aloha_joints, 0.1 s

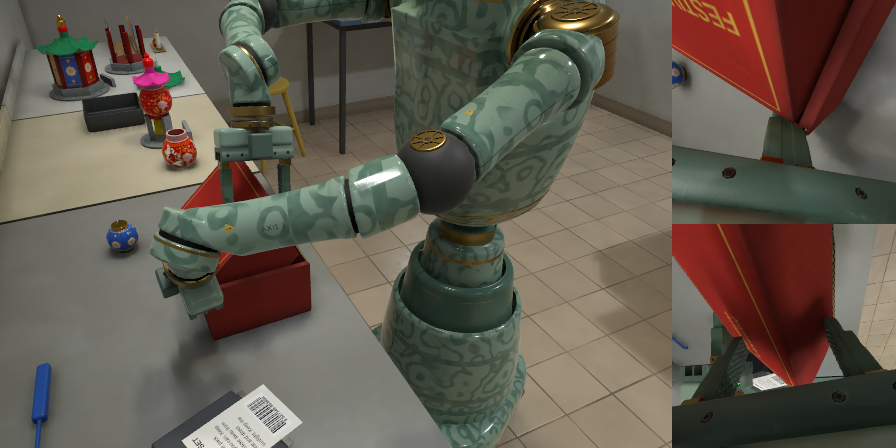R joints 97 7 -94 85 107 -76 9, 500 97 179, 13 34 -93, -99 0 -13, 76. L joints 82 25 -90 49 137 -76 41, 621 143 78, 0 -54 -84, -10 84 -54, 0. Torso joints 309. Base. Camera 663 776 599, -33 -76 -55, -92 40 0
[1.439, 0.435, -1.562, 0.856, 2.398, -1.335, 0.716, 0.00, 1.690, 0.115, -1.648, 1.477, 1.864, -1.326, 0.160, 0.69, 0.309, 0.000, 0.000, 0.000]

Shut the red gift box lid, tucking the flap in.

[1.438, 0.436, -1.562, 0.857, 2.399, -1.334, 0.716, 0.00, 1.674, 0.120, -1.676, 1.518, 1.732, -1.278, 0.196, 0.64, 0.309, 0.000, 0.000, 0.000]
